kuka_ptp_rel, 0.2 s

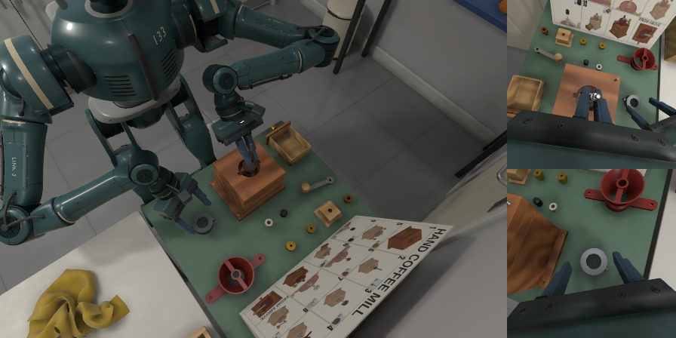R joints 51 36 -65 126 -140 84 45, 430 -58 59, 47 28 -84, 52 -86 1, 76. L joints 87 39 -80 134 -121 101 92, 413 118 171, 57 3 -82, 5 -100 0, 9. Torso joints 337. Base. Camera 731 -138 849, -37 31 -87, 58 81 4

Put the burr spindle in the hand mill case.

L: PTP_REL {A1 -0.58, A2 -0.01, A3 -0.54, A4 0.12, A5 -0.91, A6 -0.26, A7 0.22}
L: GRIP(0.0)
